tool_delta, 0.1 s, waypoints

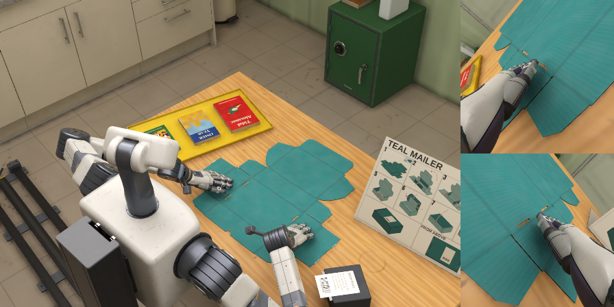R 93 1515 1154, 1 100 2, 47 -3 88, 31, tips 55 104 74, 27 143 98, 4 156 99, -18 145 97, -40 121 88. L -183 1515 1407, 2 100 1, -90 2 -44, 31, tips 56 -104 74, 26 -143 97, 4 -157 98, -17 -145 97, -40 -123 85. Base. Camera 1500, -4 68 73, 100 6 0

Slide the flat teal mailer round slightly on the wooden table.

R502512504503500500497t499500500i502502496m502496505r500499501l500500499 L500514504497500499497t500500500i500500498m500507508r500500500 B500500500
